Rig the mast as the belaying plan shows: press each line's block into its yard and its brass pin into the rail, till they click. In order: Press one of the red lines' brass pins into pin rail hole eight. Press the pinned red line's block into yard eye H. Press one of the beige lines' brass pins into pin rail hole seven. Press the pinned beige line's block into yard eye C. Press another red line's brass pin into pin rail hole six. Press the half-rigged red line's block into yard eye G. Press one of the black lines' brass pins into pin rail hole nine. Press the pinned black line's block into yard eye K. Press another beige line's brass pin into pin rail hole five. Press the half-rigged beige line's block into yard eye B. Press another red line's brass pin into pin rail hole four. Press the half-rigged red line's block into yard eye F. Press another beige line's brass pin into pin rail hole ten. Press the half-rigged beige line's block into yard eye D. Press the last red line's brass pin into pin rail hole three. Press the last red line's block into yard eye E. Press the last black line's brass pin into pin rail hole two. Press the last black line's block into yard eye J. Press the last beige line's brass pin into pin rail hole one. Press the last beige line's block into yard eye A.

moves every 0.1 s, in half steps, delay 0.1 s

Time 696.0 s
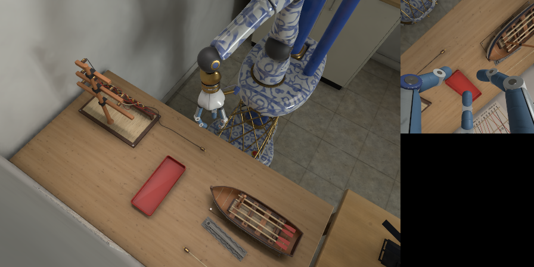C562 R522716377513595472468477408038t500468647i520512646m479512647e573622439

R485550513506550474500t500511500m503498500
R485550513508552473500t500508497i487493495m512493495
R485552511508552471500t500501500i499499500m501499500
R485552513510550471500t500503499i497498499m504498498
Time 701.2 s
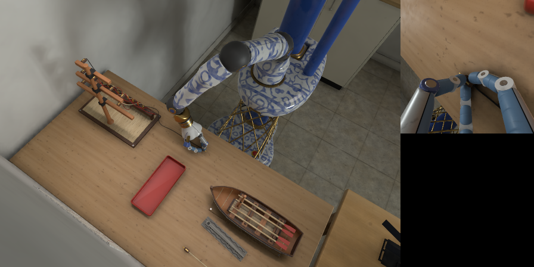C562 R518781384546582467433557548008t500490645i513505645m488504645e537663407

R500480500t500504498i490497495m510497495
R500468500i489496494m512496494
R500462500t500502499i487496493m513496493
R500466500t500502499i486496493m514496493
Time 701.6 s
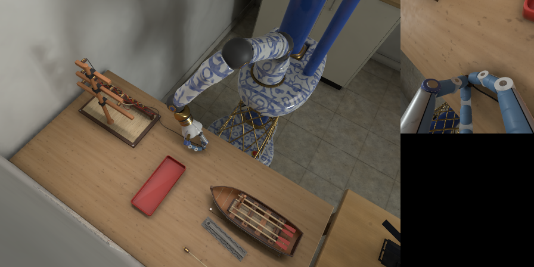C562 R518775383546583467433556549006t500493643i512504645m488504645e539659409

R500476500500500500500t500503499i485496492m515496492
R500486500i484496491m516496491
Rt500504498i483495490m517495490
Rt500504498i482495490m518495490
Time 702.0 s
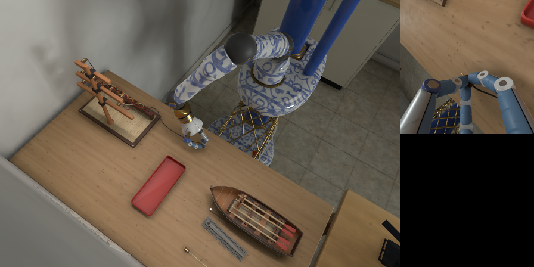C562 R518772384545583467433556549005t500494644i512504645m488504645e540657409

Ri481495489m519495489
R500498500
R494492504500504500500i480495489m520495489
R485482511502510502500
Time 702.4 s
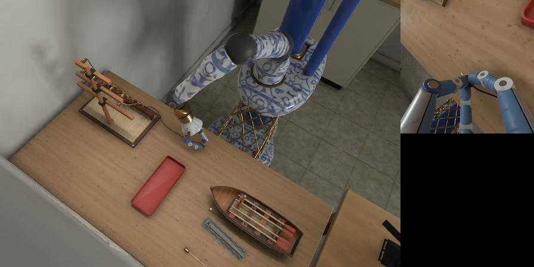C562 R517771384545583466434556549004t500494643i512504645m488504645e540656410

R471468520504518502500
R460456529504524502500i480496488
R446442536504532502500m520496488
R437434540504536502500t500503499m521496488
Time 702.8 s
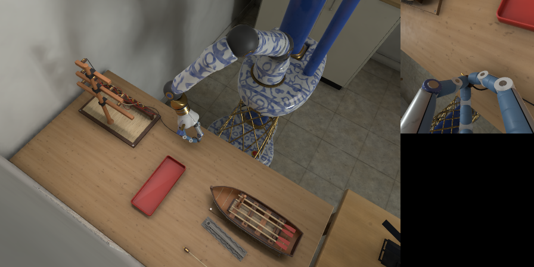C562 R509762389538584462442554562004t500494643i511504644m488504645e541650415

R435428542504538502500e510466529
R435428542504540500500t500502499i480497489m520497489e510470527
R435430542502540500500e508472530
R435428544500540500500e506474532
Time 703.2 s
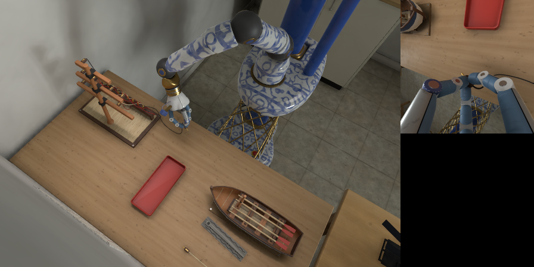C562 R495747398525585454462552577004t500494643i511504645m488504645e543644421

R435430542500540500500
R435430542498540498500t500501500
R433428543496540498500
R435428544496540498500
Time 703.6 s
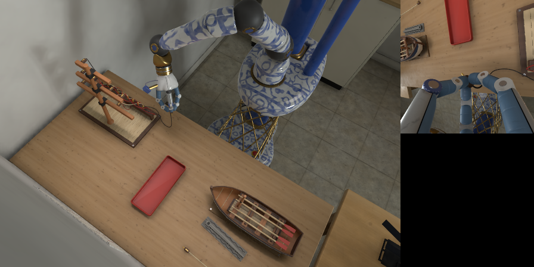C562 R480732407511585448487553584004t500494644i511504645m488504645e544640428

R437430542496538498500m521497488
R437430542494538496500i479497488
R435430542492540497500t500500499
R435430542490540497500t500499500
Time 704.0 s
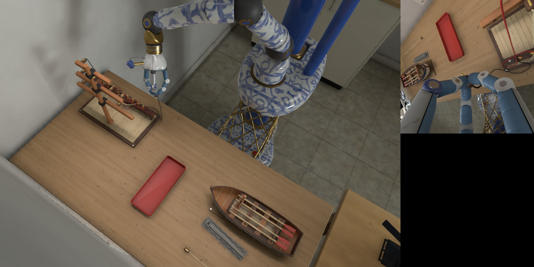C562 R466717415497582443512557582005t500494644i511504645m488504645e542638433

R435430542490538497500
R435430540488538497500
R434432538488536497500
R438436534488534497500i479498488e479514517
